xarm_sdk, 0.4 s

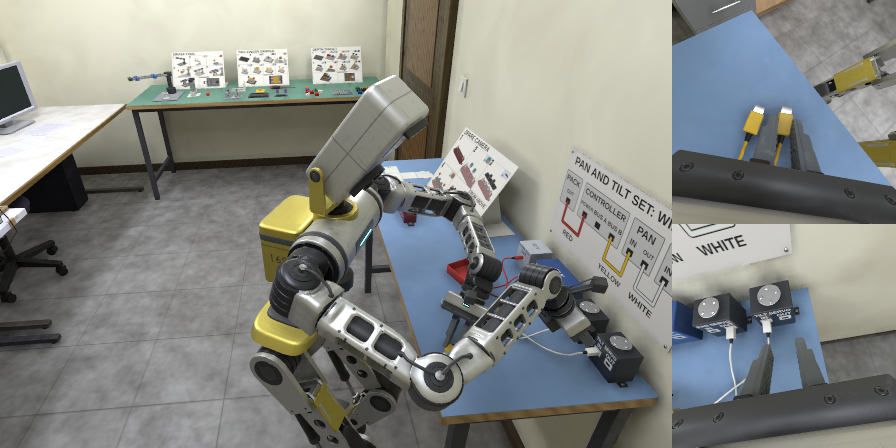R 595 31 946, 56 32 -76, 50 -87 0, 28. L 335 21 824, -21 -56 -80, -94 35 0, 16. Base. Camera 379 -784 1627, -34 79 -51, 92 39 -2
right.set_servo_cartesian([594.8, 31.5, 946.3, -179.8, -40.2, 29.8])
right.set_gripper_position(216)
left.set_servo_cartesian([335.4, 21.3, 824.0, -179.9, -36.6, -110.4])
left.set_gripper_position(123)
base.move(0.0, 0.0, 0.0)

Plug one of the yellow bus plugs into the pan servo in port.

right.set_servo_cartesian([594.7, 31.4, 946.4, -179.8, -40.2, 29.8])
left.set_servo_cartesian([341.8, 25.3, 865.1, -179.8, -36.7, -100.2])
left.set_gripper_position(0)
